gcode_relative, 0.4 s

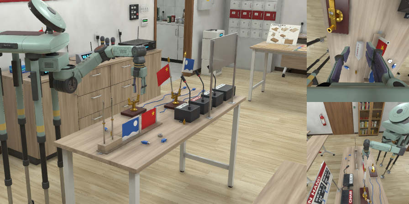R 670 58 976, 0 0 -100, 93 -37 0, 46. Base. Camera 959 -2166 1625, -8 95 -31, 100 9 1

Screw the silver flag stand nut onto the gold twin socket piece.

G91 G1 X53.1 Y-89.3 Z-2.0 A-0.1 B0.0 C5.5 S45.6
